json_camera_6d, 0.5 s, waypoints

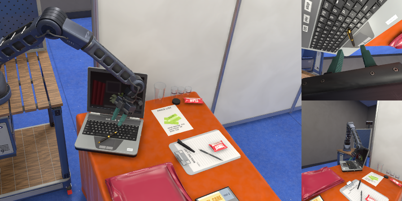R -179 107 1791, -46 86 23, 66 51 -55, 44. Camera 2087, 7 -77 -63
{"arm": {"position": [-0.179, 0.107, 1.791], "rotation": [0.589, 0.103, 0.802, 0.662, 0.508, -0.551], "gripper": 0.044}}

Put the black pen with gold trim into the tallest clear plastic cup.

{"arm": {"position": [-0.189, 0.133, 1.803], "rotation": [0.590, 0.102, 0.801, 0.661, 0.508, -0.552], "gripper": 0.035}}
